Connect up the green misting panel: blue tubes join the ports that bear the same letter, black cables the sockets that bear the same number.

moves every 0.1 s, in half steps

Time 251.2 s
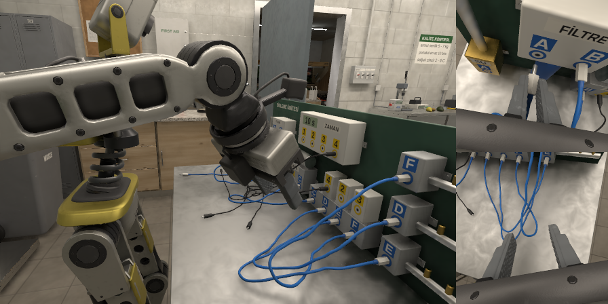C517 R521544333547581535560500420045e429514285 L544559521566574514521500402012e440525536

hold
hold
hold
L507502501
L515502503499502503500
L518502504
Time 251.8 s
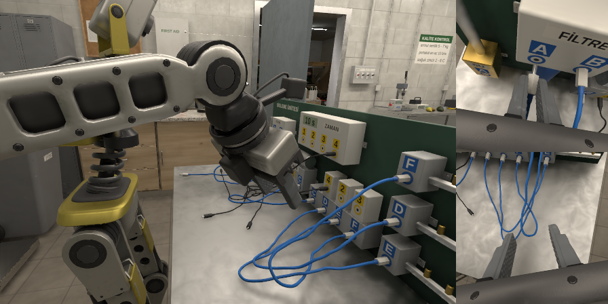C517 R520544333547581535560500420045e429514285 L547560521566574514520500402012e442526535

L517500502
L515500503
L514500504
hold
hold
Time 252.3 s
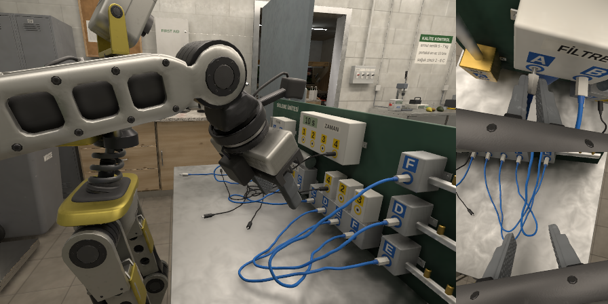C517 R520544333547581535560500420045e429514285 L550560522565575513520500402012e445526534

hold
L511498503501500497500
L518498504
L521498504501500495500
L523496503
L526496506501500493500
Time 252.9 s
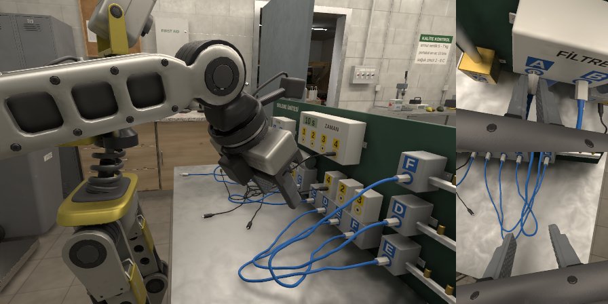C517 R520544333547581536560500420045e429514285 L551560522565575513520500402012e446527533

L531496506
L534494508501500490500
L536494507
hold
hold
